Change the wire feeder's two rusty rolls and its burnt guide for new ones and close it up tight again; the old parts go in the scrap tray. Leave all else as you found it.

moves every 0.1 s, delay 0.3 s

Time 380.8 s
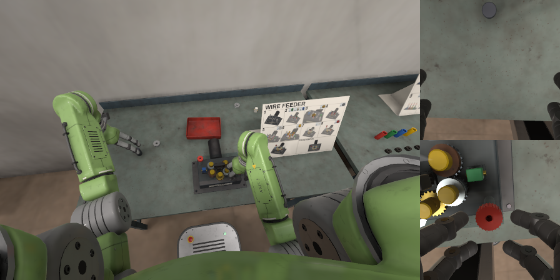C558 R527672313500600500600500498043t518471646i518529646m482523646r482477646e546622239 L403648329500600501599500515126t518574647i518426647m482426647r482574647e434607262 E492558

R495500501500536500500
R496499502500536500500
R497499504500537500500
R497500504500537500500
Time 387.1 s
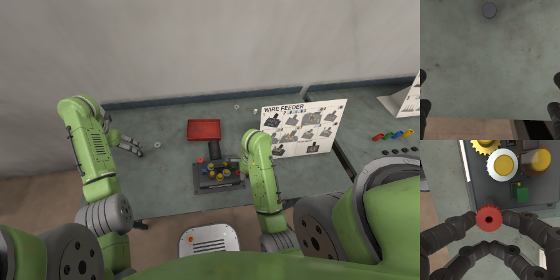C558 R532676317499600499497501600021t518481646i518518646m482505646r482494646e544636245 L403652329500600501599500515126t518574647i518426647m482426647r482574647e434610261 E492558

R500499502500482500500t501534480i500454468m500455460r500544462
R500499503500473500500t500534480i500453468m500455460r500544462
R499499504500467500500
R498499505500464500500
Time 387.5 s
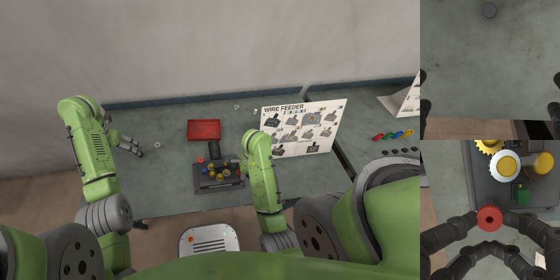C558 R532676318499600499488501599019t519482646i518518645m482504646r482495645e544636245 L403652329500600501599500515126t518574647i518426647m482426647r482574647e434610261 E492558

R497499504500463500500
R496499504501463500500
R496499504501464500500
R495499503500464500500
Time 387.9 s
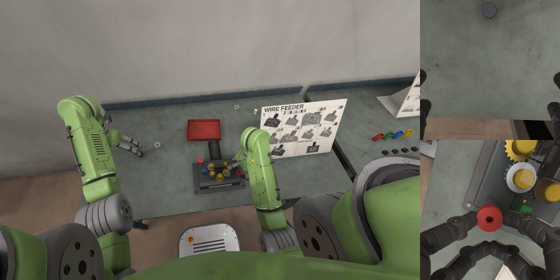C558 R531676320500600499442501581019t518483645i518517645m482504646r482495645e544634247 L403652329500600501599500515126t518574647i518426647m482426647r482574647e435610261 E492558

R495498502500464500500
R494498502500463501500
R494499501500463501500
R495498500500464500500
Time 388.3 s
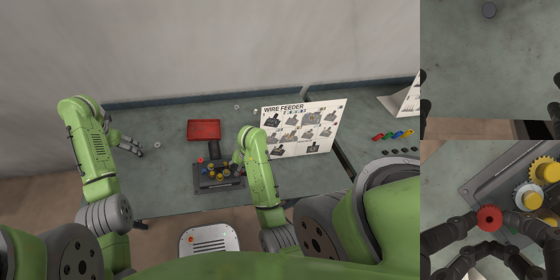C558 R529676321501600499408501539019t518482645i518517645m482504646r482495645e544632248 L403652329500600501599500515126t518574647i518426647m482426647r482574647e434610261 E492558

R495498500500464500500
R495498499500464500500e501491499
R496498498501464500500
R496498496501463500500
